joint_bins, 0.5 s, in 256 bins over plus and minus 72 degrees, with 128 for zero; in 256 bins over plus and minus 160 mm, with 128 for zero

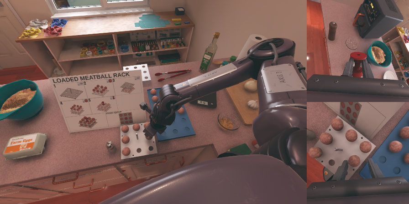R joints 87 49 -118 122 -50 -28 -56, 397 -134 79, 26 14 -95, 50 -87 1, 52. L joints 118 97 -102 121 -77 -34 -8, 481 506 346, 61 42 -67, 77 -51 38, 21. Torso joints 903. Base. Head -23 53. Camera 124 -27 692, 55 -24 -80, -40 -92 0

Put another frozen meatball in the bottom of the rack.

134 145 132 123 119 134 145 122 128 128 128 128 128 128 128 22 128 128 128 128 128 128
